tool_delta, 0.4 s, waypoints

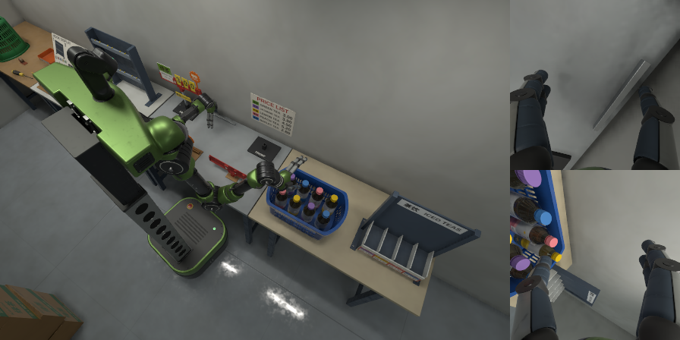R 196 1064 625, 75 39 54, 7 -85 52, 126, tips 0 -75 146, 12 74 147, -12 74 147. L -297 1397 1262, -1 100 -1, 20 2 98, 126, tips 0 75 145, 12 -74 147, -12 -74 147. Base. Camera 1442, -1 86 52, 100 1 0

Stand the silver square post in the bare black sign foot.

R500500500i500500500m500500500 L494504500501499505500 B500500500
